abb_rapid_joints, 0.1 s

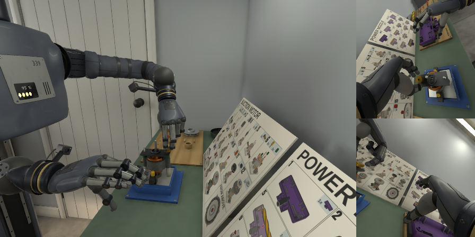R joints -30 12 -23 138 -50 -28 52, 414 -124 126, 76 11 -64, 65 -3 76, 96, tips 15 -12 123, 21 106 124, 4 106 125, -13 107 122, -28 104 102. L joints 82 48 -90 116 82 -50 0, 463 78 145, 0 1 -100, -37 93 1, 25, tips 15 -27 124, 24 -67 125, 6 -66 125, -10 -41 59, -22 -41 54. Torso joints 751. Base. Camera 561 -421 372, -12 95 -28, 99 12 -1
T_ROB_R: MoveAbsJ [-29.9,11.9,-22.5,138.2,-50.2,-28.3,51.7], vmax, fine, tool0;
T_ROB_R: g_MoveTo 96.0;
T_ROB_R: Set_thumb [15.0,-12.1,123.1];
T_ROB_R: Set_index [21.1,105.7,124.2];
T_ROB_R: Set_middle [3.9,106.4,125.3];
T_ROB_R: Set_ring [-12.5,106.7,121.6];
T_ROB_R: Set_little [-28.2,104.4,102.2];
T_ROB_L: MoveAbsJ [82.1,48.2,-90.3,115.9,82.4,-50.3,-0.2], vmax, fine, tool0;
T_ROB_L: g_MoveTo 24.5;
T_ROB_L: Set_thumb [15.0,-26.9,124.3];
T_ROB_L: Set_index [23.7,-66.5,125.2];
T_ROB_L: Set_middle [5.6,-66.4,124.8];
T_ROB_L: Set_ring [-10.2,-41.1,58.8];
T_ROB_L: Set_little [-22.3,-40.7,53.7];
Set_torso [751.0];
Set_base [0.0,0.0,0.0];

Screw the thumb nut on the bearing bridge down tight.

T_ROB_R: MoveAbsJ [-29.9,11.9,-22.5,138.1,-50.2,-28.3,51.7], vmax, fine, tool0;
T_ROB_R: Set_thumb [14.9,-12.0,123.1];
T_ROB_R: Set_index [21.1,105.6,124.3];
T_ROB_R: Set_middle [3.9,106.3,125.3];
T_ROB_R: Set_ring [-12.6,106.7,121.6];
T_ROB_R: Set_little [-28.2,104.3,102.2];
T_ROB_L: MoveAbsJ [73.9,47.4,-82.0,122.7,60.4,-60.6,31.5], vmax, fine, tool0;
T_ROB_L: g_MoveTo 25.4;
T_ROB_L: Set_thumb [15.1,-26.5,124.3];
T_ROB_L: Set_index [23.7,-67.3,125.2];
T_ROB_L: Set_middle [5.6,-67.2,124.8];
T_ROB_L: Set_ring [-10.2,-40.2,63.1];
T_ROB_L: Set_little [-21.3,-40.7,56.7];
